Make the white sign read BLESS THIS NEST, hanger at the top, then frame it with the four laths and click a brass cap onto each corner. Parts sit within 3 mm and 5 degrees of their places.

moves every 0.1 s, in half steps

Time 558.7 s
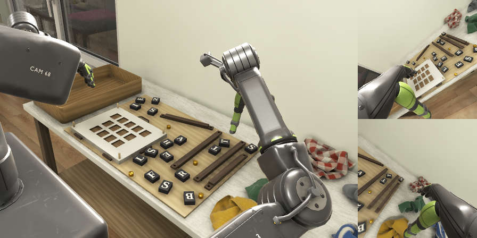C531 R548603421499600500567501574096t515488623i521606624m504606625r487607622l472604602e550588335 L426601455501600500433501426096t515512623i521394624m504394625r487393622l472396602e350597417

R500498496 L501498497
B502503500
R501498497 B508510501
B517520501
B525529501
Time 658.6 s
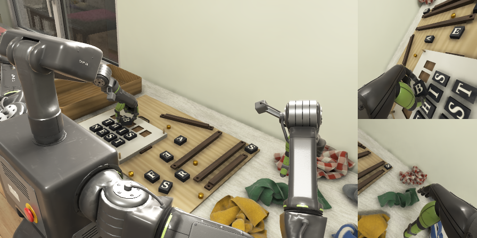C531 R582625408499600500566501576096t515488623i521606624m504606625r487607622l472604602e553619327 L452661513487599507409491460024t515480624i515428625m507455562r490458556l478458551e361602495

L455498564502462504500e483502493
L457498563502462504500e488502494
L455500564502462504500e491502495
L457500563502464504500e495504498
L468506549502472504500e501504502
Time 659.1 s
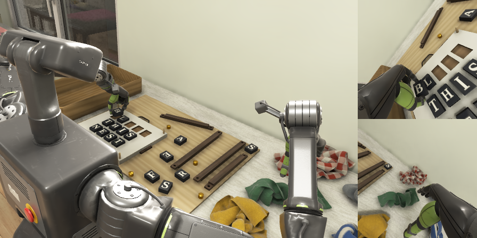C531 R582625408499600500566501576096t515488623i521606624m504606625r487607622l472604602e553619327 L440661531483598502429489430024t515480624i515428625m507455562r490458556l478458551e358603493

L479516530501482502500e504504503
L489518514e500500500
L496514502e500502500
L499506498
hold
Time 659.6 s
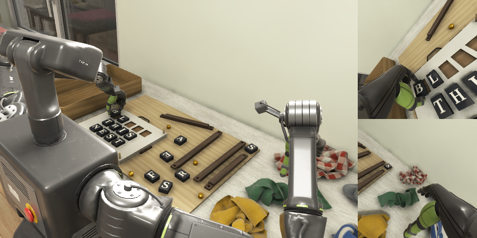C531 R582625408499600500566501576096t515488623i521606624m504606625r487607622l472604602e553619327 L438665535482598500435488425024t515480624i515428625m507455562r490458556l478458551e358604494

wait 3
L501496497
L501496497500498500500
hold
L499498498
hold
L497500499
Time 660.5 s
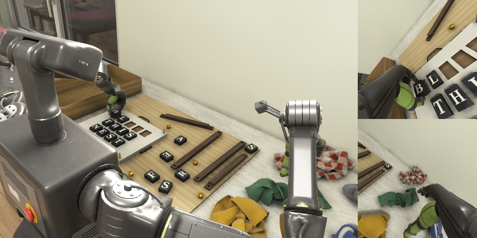C531 R582625408499600500566501576096t515488623i521606624m504606625r487607622l472604602e553619327 L438665535482598500436488424024t515480624i515428625m507455562r490458556l478458551e359603494

L497506499500500496500
L500510500499500494500
L506508499
L509504500498498496500
L504502500498500487500
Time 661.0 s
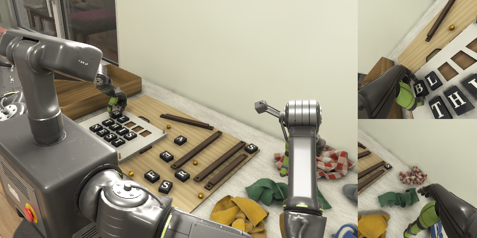C531 R582625408499600500566501576096t515488623i521606624m504606625r487607622l472604602e553619327 L439667535485599499436490424024t515480624i515428625m507455562r490458556l478458551e359604494

L495502498499500479500t501489498i502511498r500499500
L490504498500500476500t501496500i501503500
L490506498499500479500t500501500i500498500r500501500
L494504496500500487500t500503500i499496500r500501500
L496502497500500496500t500503500i500496500
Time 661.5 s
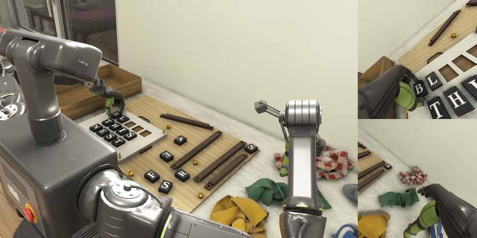C531 R581625408499600500566500576096t515488623i521606624m504606625r487607622l472604602e553619327 L438669535503600499435501424027t514482624i515426625m507455562r490458556l478458551e351609490

hold
hold
L498490501i500498500
L501478497500502500500
L513464485500510500500m500501503r500501502l500501502
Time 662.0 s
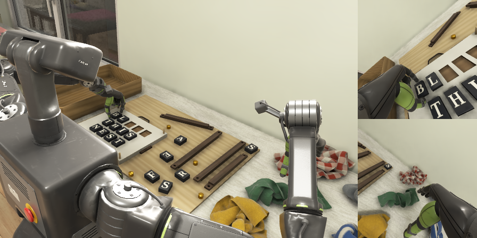C531 R582625408499600500566501576096t515488623i521606624m504606625r487607622l472604602e553619327 L438667535503600499434501425031t514484624i515423625m507455562r490458556l478458551e350609489

L525460473500520500500t501503500i500496500m500502507r500501506l500501503
L536470459500530500500m500502508l500501504
L545486450500536500500m500501507l501502505
L547494446500538500500m499500505r500500502l501502504e524484513
L546498447500538500500t500501500r500500502l500501502e527484514
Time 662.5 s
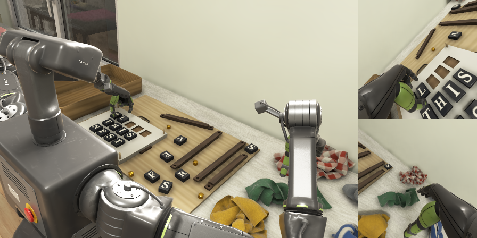C531 R582625408499600500566501576096t515488623i521606624m504606625r487607622l472604602e553619327 L449661524502600498416501446034t515487624i515419625m507457572r490459562l478460557e354606491

L544498448500540500500l500500502e527486514
L546500447500540500500m500500501r500500502
L546498449500538500500r500500502
L546498449500538500500l501500501
L544498448500538500500r500500502
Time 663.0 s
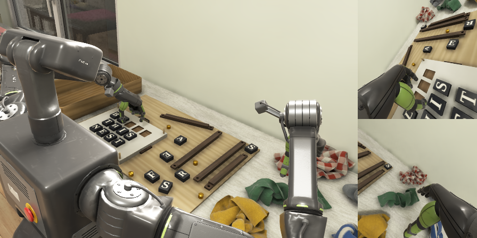C531 R582625408499600500566501576096t515488623i521606624m504606625r487607622l472604602e553619327 L461661510501600499402501480035t515488624i515419625m506457574r491460565l478461559e363603496

L544496448501538497500
L544498448501538497500e544490514
L544498448500538500500e553486514
L546498447500538500500
L546498447500538500500
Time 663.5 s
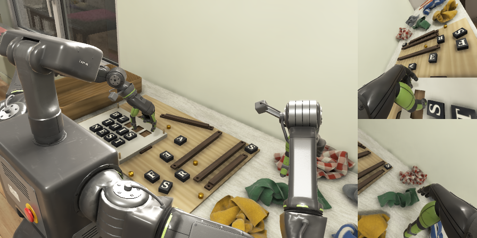C531 R582625408499600500566501576096t515488623i521606624m504606625r487607622l472604602e553619327 L474661496501600499401501516035t515488624i515419625m506457574r491460566l479461559e377601500

L544498448500538500500
L544498448500538500500
L544498448501538497500
L544498448501538497500e564504505
L545498450500538500500e570504502
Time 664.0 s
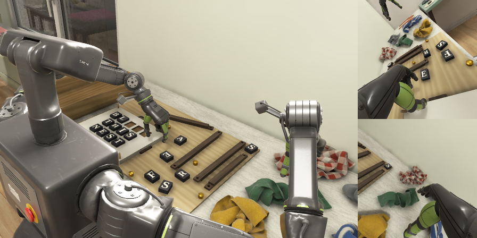C531 R582625408499600500566501576096t515488623i521606624m504606625r487607622l472604602e553619327 L487661482501600500414501551035t515488624i515419625m506457574r491460566l479461559e394602503

L543502451500538500500e572508499
L538510455502534499500
L531516463502526499500
L516516479500516500500
L503514492
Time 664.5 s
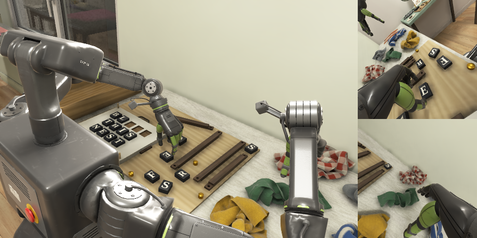C531 R582625408499600500566501576096t515488623i521606624m504606625r487607622l472604602e553619327 L497664471500600501431500572035t515488624i515419625m506457574r491460566l479461559e409605502

hold
hold
L498498501
hold
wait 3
L496498502
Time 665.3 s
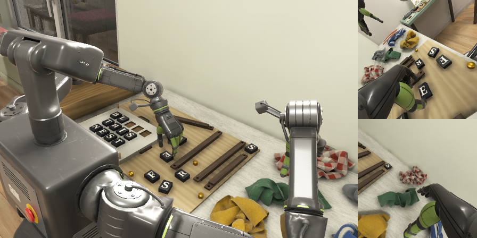C531 R582625408499600500566501576096t515488623i521606624m504606625r487607622l472604602e553619327 L497665471501600501431500573035t515488624i515419625m506457574r491460566l479461559e409606502

hold
hold
hold
L496506500
L496516500
L497524499499500498500
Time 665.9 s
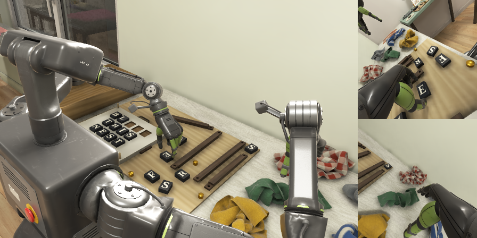C531 R582625408499600500566501576096t515488623i521606624m504606625r487607622l472604602e553619327 L497667471501600501431500572035t515488624i515419625m506457574r491460566l479461559e409607502

L497526499t500494500i500506500
L496520500t500497500i500502500
L498508501t500493500i501507500m500500499r500500498l500500499
L497502499t500496500i500505500m500499500r499500500l500501500
hold
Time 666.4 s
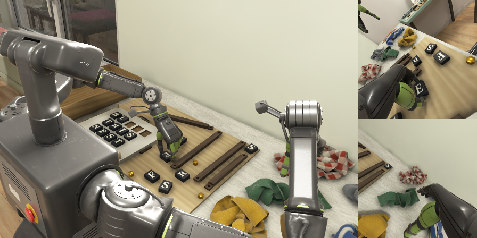C531 R582625408499600500566501576096t515488623i521606624m504606625r487607622l472604602e553619327 L497671471501600500431501572026t515482624i515426625m506456574r490460566l479461559e409610502

Lt500501500i500501500m500500501l500500501
L498498501t500496499i500505499r500500499
L498496501t500490498i501510498m500500497r500500497l500499498
L497488499t501486497i502514497m500500497l501500497
L497476499t501487498m500500497r500500497l501500497
L496458502500498500500t501486498i501514497m500500497r500500497l501499498e495472498
L493448508500494500500t501487498m500500497l501500498
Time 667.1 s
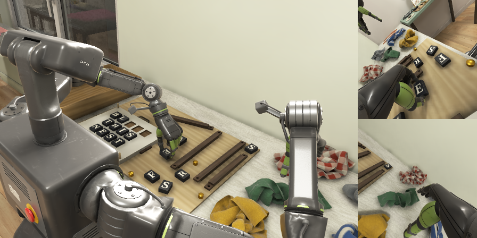C531 R582625408499600500566501576096t515488623i521606624m504606625r487607622l472604602e553619327 L497667471501600500431501572023t515480624i516427625m506457570r490460562l479460556e409607502

L481458520503482501500m500500497r500500497l500500498
L471476532504468500500m500500497l500500498
L464488537504462500500
L464494537504462500500m500500497r500499497l500499498
L466498536504462500500
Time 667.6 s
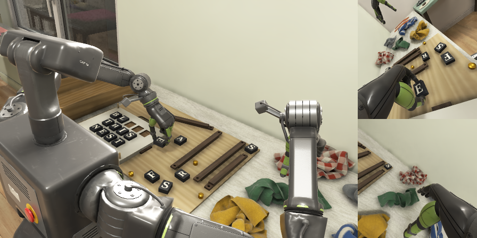C531 R582625408499600500566501576096t515488623i521606624m504606625r487607622l472604602e553619327 L490660480500600504414498550023t515480624i515427625m506456566r490460559l478460554e397600502

L466498536504462500500m500500497l500499498e455476495
L465498539503462501500e459476493
L465498539503462501500m500499498r500499499l500499499
L464500537504462503500
L466498536504462503500
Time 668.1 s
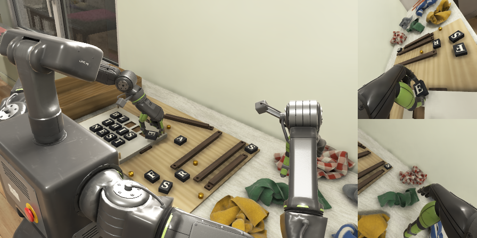C531 R582625408499600500566501576096t515488623i521606624m504606625r487607622l472604602e553619327 L481661490498600506401497516024t515480624i515427625m506456563r490458557l478458551e385595500

L467498538504462503500r500499499
L467498538504462505500
L466498536504462505500e479488492
L467498538504462503500e479490492
L467498538504462503500e478500495
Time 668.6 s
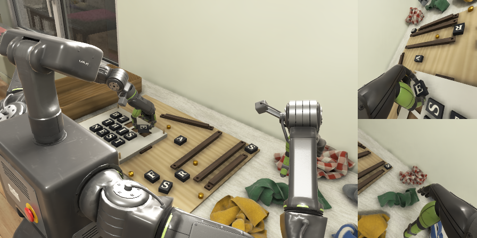C531 R582625408499600500566501576096t515488623i521606624m504606625r487607622l472604602e553619327 L472661501492599507402494480024t515480624i515427625m506455562r490458556l478458551e378593498

L466498536504462503500e479516499
L467498538503462505500e482514500
L467498538503464505500e488506499
L467498538503464505500e492498497
L467498538502462504500
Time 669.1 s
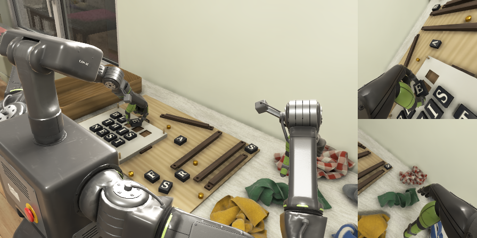C531 R582625408499600500566501576096t515488623i521606624m504606625r487607622l472604602e553619327 L463661511486599505415491447024t515480624i515427625m506455562r490458556l478458551e374595498

L467498538502462504500
L469498537503464505500
L475508527500472504500
L484518517501482502500
L490518507501492502500
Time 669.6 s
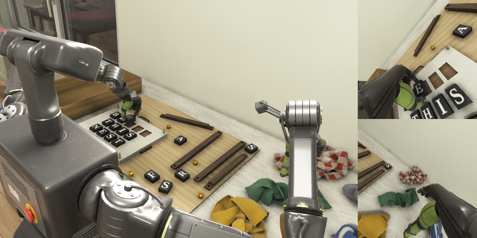C531 R582625408499600500566501576096t515488623i521606624m504606625r487607622l472604602e553619327 L456663519482598501434489425024t515480624i515427625m506455562r490458556l478458551e373596498

L496514500
L497506499
hold
hold
L501506497t500487498r499499500
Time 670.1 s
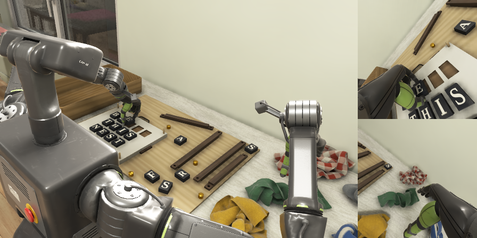C531 R582625408499600500566501576096t515488623i521606624m504606625r487607622l472604602e553619327 L455665520482598501435488425024t515480624i515427625m506455562r490458556l478458551e373597498

L504512498502498499500
L509510500
L511504499499500498500
L504500498498500487500
L495502498499500479500t500490498i501510498
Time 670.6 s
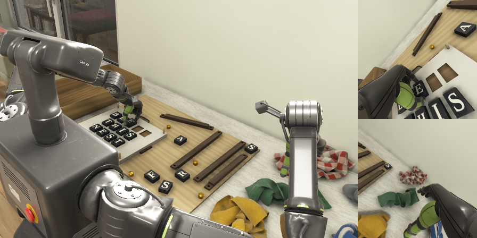C531 R582625408499600500566501576096t515488623i521606624m504606625r487607622l472604602e553619327 L457667520487599500435492424024t514481624i515428625m506455562r489457556l478458551e374598499

L490504498499500474500t501496500i501503500
L488504499499500479500t500501500i500499500
L493502499500500487500t500503500i500497500
Lt500503500i500497500
hold
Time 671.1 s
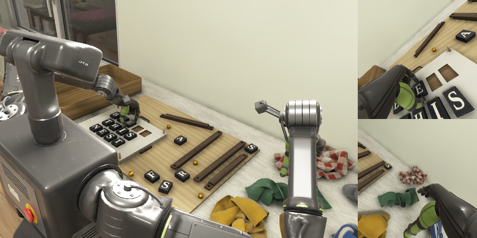C531 R582625408499600500566501576096t515488623i521606624m504606625r487607622l472604602e553619327 L456668520501600500435501424029t514484624i515424625m506455562r489457556l478458551e365603497

Lm500501503r500501502l500501501
L497496499i500499500m500501506r500500504l501502505
L497488499i500499500r500501504l500501503
L500478496t501500500m500500506r501503504l501502503
L510466475500498500500m500500506r501503504l501502503
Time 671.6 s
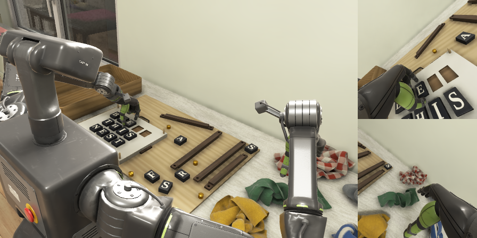C531 R582625408499600500566501576096t515488623i521606624m504606625r487607622l472604602e553619327 L457665519500600500435500424029t515484624i515423625m506457570r490459561l478461555e365602496

L522462449500494500500t500504500i500496500m500500505r500501505
L534472424500492500500m500500503
L542486407500490500500t500503500r500500502l500500501e567468515
L545494399500488500500r500500501l500499501e585466515
L545496399500488500500e598466511
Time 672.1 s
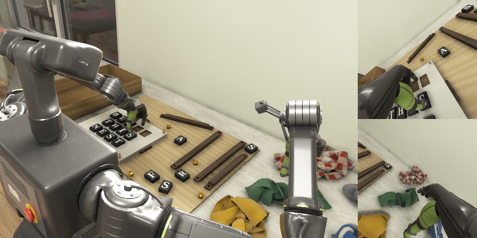C531 R582625408499600500566501576096t515488623i521606624m504606625r487607622l472604602e553619327 L467661496500600500442501419035t515488624i515419625m506457574r490460566l479461558e379595499

L545500399500488500500l500499501
L545498399500488500500
L545498399498488501500
L545498399497490499500e626480475
L545500399499490498500e629480460
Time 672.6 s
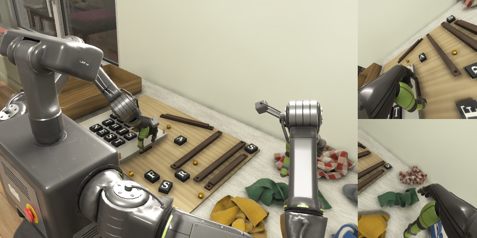C531 R582625408499600500566501576096t515488623i521606624m504606625r487607622l472604602e553619327 L480661468500600500451500413035t515488624i515419625m506457574r490460566l478461559e412589497

L543500400500488500500
L543498400500488500500
L545498399499488498500
L545498399499488498500e606502425
L542500402500490500500e594518428
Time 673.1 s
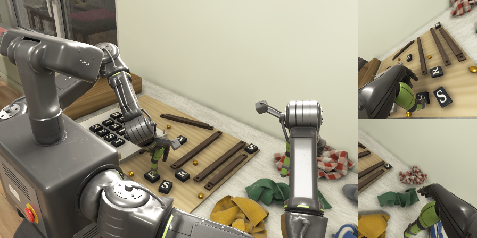C531 R582625408499600500566501576096t515488623i521606624m504606625r487607622l472604602e553619327 L493661440500600500461500408035t515488624i515419625m506457574r490460566l478461559e444588481

L531508425500494500500e571540448
L520520453499496498500e546552471
L508518480e524546491
L499514494e511534499
L497508499
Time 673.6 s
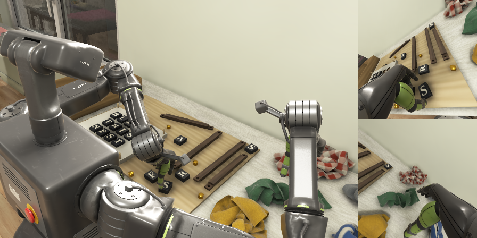C531 R582625408499600500566501576096t515488623i521606624m504606625r487607622l472604602e553619328 L497665431501600500464500407035t515488624i515419625m506457574r490460566l478461559e455598473

L497502499500500500500
hold
hold
L496506502498500501500e500512504
L496516502e502528508
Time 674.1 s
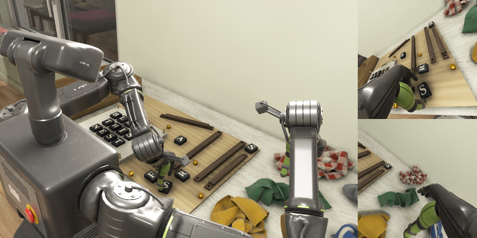C531 R582625408499600500566501576096t515488623i521606624m504606625r487607622l472604602e553619328 L497667431500600499464499407035t515488624i515419625m506457574r490460566l478461559e455600474

L496524502e503544510
L497526499t500494500i500506500e503546507
L497518499t500498500i500503500e504534500
L497508499t501493500i501507500m500500499r500500499l501500499
L497504499t500496500i500505500m500500501r500500501l501500500
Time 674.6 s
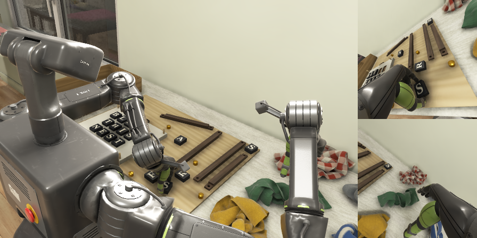C531 R582625408499600500566501576096t515488623i521606624m504606625r487607622l472604602e553619328 L497672432500600499464499407027t515483624i515425625m506457573r490460565l479461559e456609475

Lt500496500
Lt500501500i500499500m500500501r500500501l500500501
Lt500496499i501504499m500500499r500500499
L498496501t501490498i502510498m500500497r500500497l500500498
L498486501t501485497i502515497
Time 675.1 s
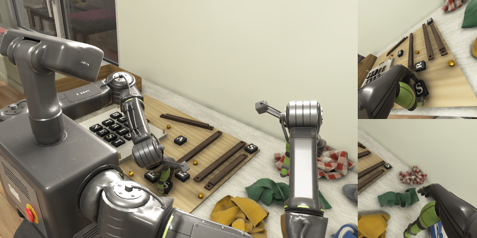C531 R582625408499600500566501576096t515488623i521606624m504606625r487607622l472604602e553619328 L497672432500600499464499407024t515480624i516427625m506457572r490460565l479461558e456609475

L497474499i501514498m500500497r500500497l501500497
L496458500m500500497r500500497l501499497
L496448506m500500497r500500497
L485460534499504503500m500500497r500500497l500500498e468458526
L472476567498508505500m500500497r500500497l500500498e439434545
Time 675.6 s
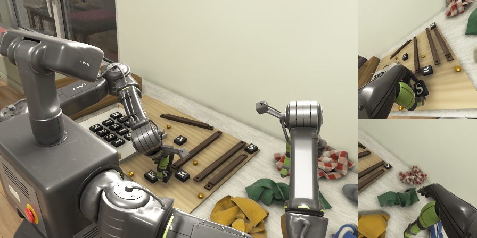C531 R582625408499600500566501576096t515488623i521606624m504606625r487607622l472604602e553619328 L495662436499600499462498407023t515480624i515427625m506457568r490460560l479460555e452602478

L461488590498512505500e416434556
L457494600498512505500m500500497r500499497l500499498e402464565
L458498602499512507500e398492564
L457500600499512507500e396502556
L457498600499512507500m500499498r500499499l500499499
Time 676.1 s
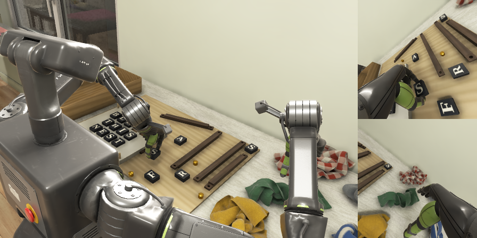C531 R582625408499600500566501576096t515488623i521606624m504606625r487607622l472604602e553619327 L484661464493600498452494412023t515480624i515427625m506457565r490459557l479459552e426594494

L457498600499514507500
L457498600501514506500e393524531
L458498602501512506500m500499499r499499499l500500499e398524522
L458498602501512506500e401514512
L457498600501512506500e413512504
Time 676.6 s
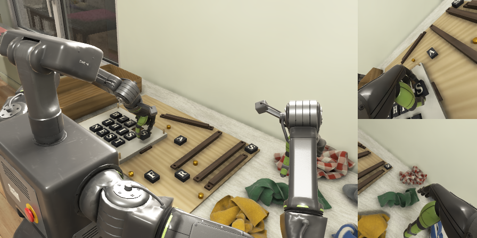C531 R582625408499600500566501576096t515488623i521606624m504606625r487607622l472604602e553619327 L473661492486599499442491419024t515480624i515427625m506455563r490458556l478458551e397598502

L457498600501512506500e422514500
L460500597501512506500e432514497
L467510575501510506500e456512497
L479516548502508504500
L491518522
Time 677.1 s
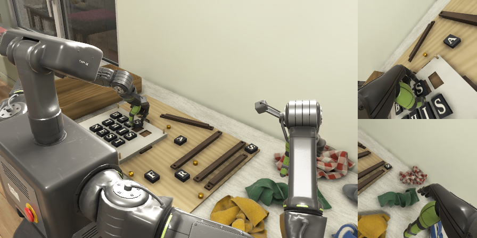C531 R582625408499600500566501576096t515488623i521606624m504606625r487607622l472604602e553619327 L464663512481598500436488424024t515480624i515427625m506455562r490458556l478458551e382602501

L496514506
L497506499
hold
hold
L499498498
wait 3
L499498498
hold
